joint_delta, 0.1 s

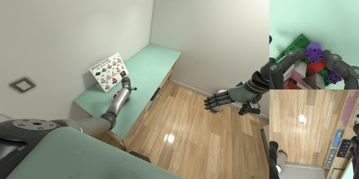R joints -39 134 40 112 -70 27 55, 492 -318 399, 0 0 -100, 0 100 0, 126, tips 0 -75 145, 23 74 147, 0 74 147, -23 74 147. L joints 27 1 0 66 27 -92 1, 615 277 47, 2 0 -100, -88 -48 -1, 25, tips 0 22 144, 23 -78 145, 0 -20 146, -23 -79 145. Torso joints 856. Base. Head 20 49. Camera 130 26 799, 62 22 -76, 34 -94 0

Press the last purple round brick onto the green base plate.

R501499500501500500500500i500500500m500500500r500500500 L519503519468502519510485t500476490i500500500m500537481r500500500 B500500500
